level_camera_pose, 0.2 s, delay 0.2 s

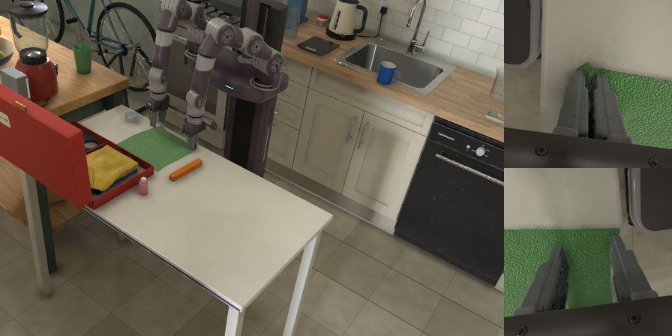R -262 1211 1974, 0 100 1, 59 -1 80, 42. L -98 1234 1851, -1 100 -1, -59 -1 -81, 9. Base. Camera 2048, 7 58 81, 99 -12 0
R435803744500600501559499580042 L475808713499600499441499419009 B500500500

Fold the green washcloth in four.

R436806744500600501559499581039 L476809713499600499441499419004
